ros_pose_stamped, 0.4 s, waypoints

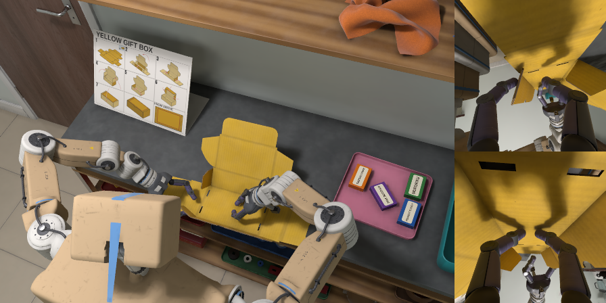R 416 -11 18, -3 59 -80, -100 -7 -1, 15, tips 0 -16 145, 0 15 146. L 364 135 37, 4 -73 -68, 98 -10 17, 40, tips 0 28 146, 0 -29 147. Base. Camera -177 -414 1397, 47 31 -83, 40 -91 -11
right_pose: {position: {x: 0.4165, y: -0.0114, z: 0.0179}, orientation: {x: -0.695, y: 0.648, z: 0.226, w: 0.217}}
right_gripper: {position: 0.0145}
right_thumb: {thumb_x: 0.0000, thumb_y: -0.0157, thumb_z: 0.1455}
right_index: {index_x: 0.0000, index_y: 0.0155, index_z: 0.1460}
left_pose: {position: {x: 0.3640, y: 0.1351, z: 0.0370}, orientation: {x: 0.703, y: 0.590, z: -0.237, w: 0.319}}
left_gripper: {position: 0.0400}
left_thumb: {thumb_x: 0.0000, thumb_y: 0.0278, thumb_z: 0.1459}
left_index: {index_x: 0.0000, index_y: -0.0289, index_z: 0.1471}
base: {forward: 0.0000, left: 0.0000, turn_left: 0.000}

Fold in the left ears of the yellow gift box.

right_pose: {position: {x: 0.4156, y: -0.0124, z: 0.0067}, orientation: {x: -0.693, y: 0.652, z: 0.224, w: 0.210}}
right_gripper: {position: 0.0468}
right_thumb: {thumb_x: 0.0000, thumb_y: -0.0336, thumb_z: 0.1500}
right_index: {index_x: 0.0000, index_y: 0.0287, index_z: 0.1498}
left_pose: {position: {x: 0.3862, y: 0.0862, z: 0.0508}, orientation: {x: 0.736, y: 0.571, z: -0.203, w: 0.302}}
left_gripper: {position: 0.0376}
left_thumb: {thumb_x: 0.0000, thumb_y: 0.0278, thumb_z: 0.1465}
left_index: {index_x: 0.0000, index_y: -0.0267, index_z: 0.1467}
base: {forward: 0.0000, left: 0.0001, turn_left: 0.000}
